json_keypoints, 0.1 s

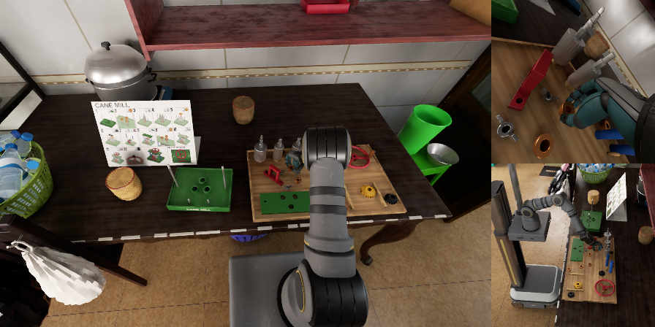R 564 -84 796, 0 0 -100, 93 37 0, 20, tips 12 21 104, 19 54 106, 4 54 105. Base. Camera 15 153 1543, 61 -4 -79, -7 -100 0
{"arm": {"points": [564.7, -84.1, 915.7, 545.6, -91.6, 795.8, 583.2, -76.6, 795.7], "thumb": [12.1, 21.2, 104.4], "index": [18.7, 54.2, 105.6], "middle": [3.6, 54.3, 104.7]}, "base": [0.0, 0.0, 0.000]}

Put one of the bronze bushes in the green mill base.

{"arm": {"points": [565.0, -51.8, 963.3, 552.6, -56.3, 843.4, 576.8, -47.4, 843.3], "thumb": [15.1, 40.3, 98.4], "index": [17.4, 40.4, 100.7], "middle": [3.7, 49.3, 102.7]}, "base": [0.1, 0.1, 0.000]}
